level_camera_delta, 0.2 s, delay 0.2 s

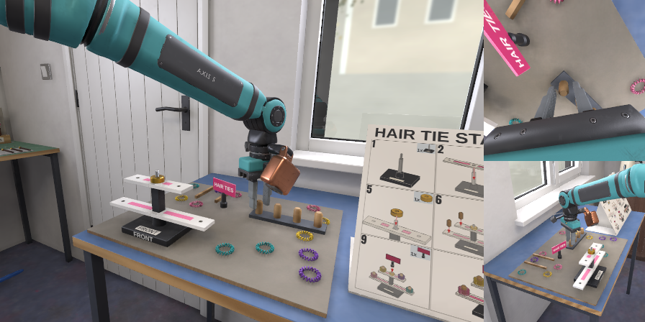R 54 251 608, 0 100 1, 83 0 56, 33. Camera 1059, 1 23 97, 100 -3 0

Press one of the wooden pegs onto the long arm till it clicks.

R500501500500500500467
